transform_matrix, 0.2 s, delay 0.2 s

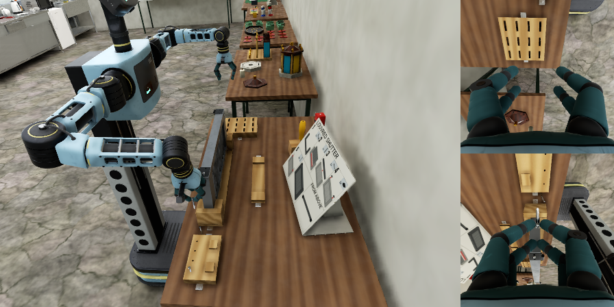R 340 -398 271, 1 30 -95, -100 0 -1, 6, tips 19 -10 131, 19 12 131, -19 7 130, -19 -8 131. L 365 460 329, 1 1 -100, -100 -1 -1, 57, tips 18 36 131, 19 -37 131, -19 -36 131, -19 36 131. Base. Camera 562 -1030 892, -11 80 -59, 99 9 -8
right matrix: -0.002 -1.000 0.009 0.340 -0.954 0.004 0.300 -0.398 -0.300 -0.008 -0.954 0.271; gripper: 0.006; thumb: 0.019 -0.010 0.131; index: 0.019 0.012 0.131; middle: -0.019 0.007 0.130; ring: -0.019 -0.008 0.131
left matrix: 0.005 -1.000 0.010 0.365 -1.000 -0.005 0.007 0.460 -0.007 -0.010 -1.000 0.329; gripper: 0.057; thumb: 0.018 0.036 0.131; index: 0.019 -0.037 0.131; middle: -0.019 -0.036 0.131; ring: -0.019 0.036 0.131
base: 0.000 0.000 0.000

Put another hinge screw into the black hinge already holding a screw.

right matrix: -0.001 -1.000 0.002 0.350 -0.952 0.002 0.308 -0.306 -0.308 -0.001 -0.952 0.330; gripper: 0.000; thumb: 0.019 -0.009 0.130; index: 0.019 0.010 0.130; middle: -0.019 0.006 0.130; ring: -0.019 -0.007 0.130
left matrix: 0.005 -1.000 0.010 0.365 -1.000 -0.005 0.005 0.460 -0.005 -0.010 -1.000 0.329; thumb: 0.018 0.037 0.131; middle: -0.019 -0.037 0.131; ring: -0.019 0.037 0.131
